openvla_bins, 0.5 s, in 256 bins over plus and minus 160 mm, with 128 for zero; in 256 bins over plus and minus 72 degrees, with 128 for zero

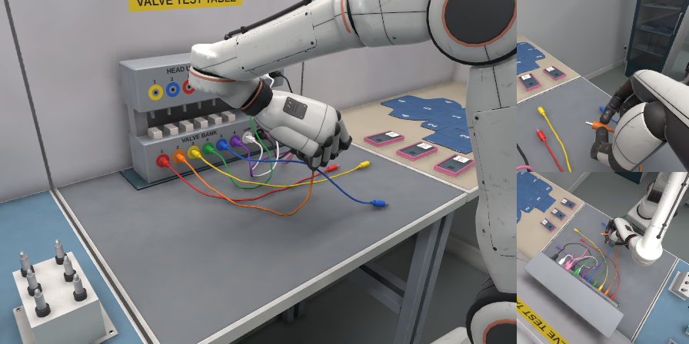R 127 -35 848, 27 54 79, 91 12 -39, 0, tips 24 51 154, 26 79 157, 9 64 89, -15 60 80, -31 59 72. Base. Camera 1312, 1 -89 -45

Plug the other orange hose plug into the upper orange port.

43 63 124 123 75 88 0 128 129 128 128 127 127 128 128 128 128 128 128 128 128 128 128 128 128
